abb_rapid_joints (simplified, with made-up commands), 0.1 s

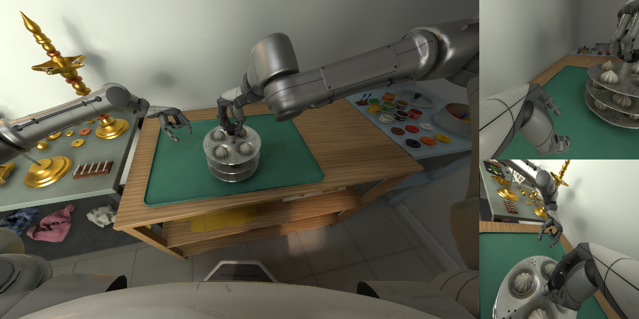R joints 99 51 -86 132 64 -56 68, 523 34 211, -1 0 -100, 69 72 -1, 24, tips 15 30 134, 26 70 136, 6 70 135, -11 47 60. L joints 50 72 -48 109 107 -50 11, 605 237 107, -30 -40 -86, -81 59 0, 28, tips 14 -20 134, 16 -81 135, 7 -47 80, -11 -43 71. Torso joints 643. Camera 133 2 536, 63 1 -78, 2 -100 0
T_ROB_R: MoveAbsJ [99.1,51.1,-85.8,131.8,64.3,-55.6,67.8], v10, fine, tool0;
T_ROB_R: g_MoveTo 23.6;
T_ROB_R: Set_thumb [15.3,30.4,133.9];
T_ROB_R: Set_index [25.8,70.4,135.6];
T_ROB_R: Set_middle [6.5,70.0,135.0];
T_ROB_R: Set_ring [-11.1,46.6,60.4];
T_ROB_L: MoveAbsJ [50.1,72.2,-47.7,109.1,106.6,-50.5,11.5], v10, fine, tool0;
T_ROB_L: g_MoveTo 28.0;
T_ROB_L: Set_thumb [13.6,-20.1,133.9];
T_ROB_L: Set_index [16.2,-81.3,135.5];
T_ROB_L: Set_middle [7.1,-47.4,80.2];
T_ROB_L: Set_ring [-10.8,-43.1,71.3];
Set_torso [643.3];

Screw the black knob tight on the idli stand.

T_ROB_R: MoveAbsJ [101.7,44.9,-86.2,133.4,60.6,-75.3,98.3], v300, fine, tool0;
T_ROB_R: g_MoveTo 9.1;
T_ROB_R: Set_thumb [16.1,50.6,127.9];
T_ROB_R: Set_index [23.8,58.4,132.5];
T_ROB_R: Set_middle [6.0,59.9,132.0];
T_ROB_R: Set_ring [-11.1,46.9,60.4];
T_ROB_L: MoveAbsJ [50.0,72.2,-47.7,109.1,106.7,-50.4,11.4], v10, fine, tool0;
T_ROB_L: Set_thumb [14.0,-20.6,133.9];
T_ROB_L: Set_index [16.2,-80.8,135.5];
T_ROB_L: Set_middle [7.0,-46.6,79.6];
T_ROB_L: Set_ring [-10.9,-43.0,71.4];
